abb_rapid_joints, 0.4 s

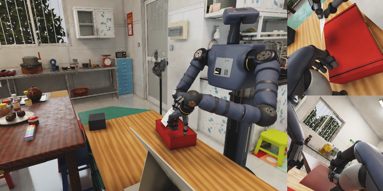R joints 32 13 -83 112 -61 -101 77, 473 -2 922, 80 -17 -57, 56 -11 82, 0, tips 16 43 123, 23 53 124, 6 54 124, -10 43 56, -22 42 51. L joints 45 28 -41 87 76 -86 -52, 531 117 858, 0 5 -100, 0 100 5, 52, tips 15 -13 125, 21 -81 126, 4 -81 125, -12 -82 122, -27 -83 109. Torso joints 678. Base. Camera 1054 769 1299, -42 -86 -29, -89 45 -3
T_ROB_R: MoveAbsJ [31.5,12.6,-83.1,112.4,-60.7,-100.9,77.2], vmax, fine, tool0;
T_ROB_R: g_MoveTo 0.0;
T_ROB_R: Set_thumb [15.7,42.8,122.8];
T_ROB_R: Set_index [23.0,53.5,124.2];
T_ROB_R: Set_middle [6.1,53.9,123.9];
T_ROB_R: Set_ring [-10.1,43.4,55.9];
T_ROB_R: Set_little [-22.0,41.9,51.0];
T_ROB_L: MoveAbsJ [45.2,28.4,-40.5,87.3,75.6,-86.2,-51.6], vmax, fine, tool0;
T_ROB_L: g_MoveTo 52.4;
T_ROB_L: Set_thumb [15.1,-13.2,124.5];
T_ROB_L: Set_index [20.7,-80.5,125.6];
T_ROB_L: Set_middle [4.4,-80.7,125.2];
T_ROB_L: Set_ring [-12.0,-81.5,121.8];
T_ROB_L: Set_little [-27.3,-82.8,109.4];
Set_torso [678.4];
Set_base [0.0,0.0,0.0];

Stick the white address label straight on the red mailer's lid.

T_ROB_R: MoveAbsJ [29.6,12.1,-83.8,111.1,-62.8,-100.8,78.2], vmax, fine, tool0;
T_ROB_R: Set_thumb [16.7,52.6,118.8];
T_ROB_R: Set_index [22.3,47.3,122.0];
T_ROB_R: Set_middle [5.3,48.9,121.1];
T_ROB_R: Set_ring [-10.2,43.6,55.6];
T_ROB_R: Set_little [-21.3,41.1,50.9];
T_ROB_L: MoveAbsJ [45.1,28.4,-40.5,87.5,75.6,-86.1,-51.5], vmax, fine, tool0;
T_ROB_L: Set_thumb [15.2,-12.9,124.5];
T_ROB_L: Set_index [20.6,-79.9,125.7];
T_ROB_L: Set_middle [4.4,-80.8,125.2];
T_ROB_L: Set_ring [-12.0,-81.3,121.8];
T_ROB_L: Set_little [-27.3,-83.2,109.6];
